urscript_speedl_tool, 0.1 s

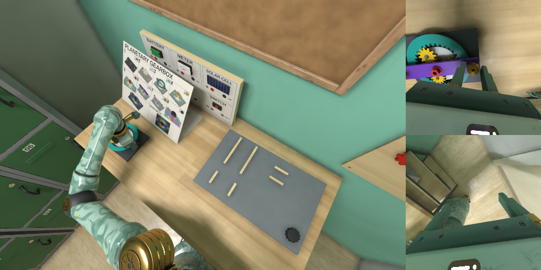R 497 589 -454, 0 100 0, 46 0 -89, 110. L -344 721 325, 0 100 -1, 58 -1 -82, 34. Camera 776, -4 89 45, 100 4 0

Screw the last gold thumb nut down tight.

speedl(in_tool([0.000, -0.001, 0.000, 0.00, 0.00, 0.00]), a=5) # right
rq_move(0) # right
speedl(in_tool([0.002, -0.002, -0.002, 0.02, 0.01, -0.98]), a=5) # left
rq_move(164) # left
